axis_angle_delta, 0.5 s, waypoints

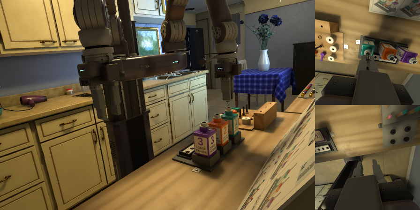R 284 -374 229, -1 1 -100, 1 -100 -1, 30. L 387 59 178, 1 0 -100, 1 -100 0, 11. Base. Camera 715 -634 347, -69 69 -23, 72 68 -11

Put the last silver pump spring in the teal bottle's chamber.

right position: 0.0 0.1 0.0
left position: 0.2 -0.1 -1.0; rotation: -0.88 0.24 0.42 0.4; gripper: 0.9
base: 0.1 0.0 0.0
